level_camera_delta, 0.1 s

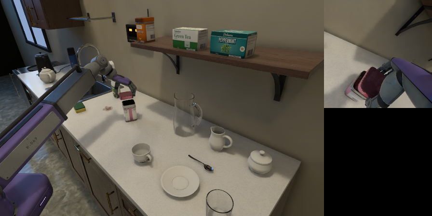R -230 447 1024, -1 100 0, 95 1 31, 76, tips 15 3 123, 21 94 122, 4 93 123, -12 91 119, -28 88 105. Camera 619, -2 47 88, 100 5 0

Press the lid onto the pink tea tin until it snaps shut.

R507501508501500499485t500540492i499479502m501487499r500495500l500500500
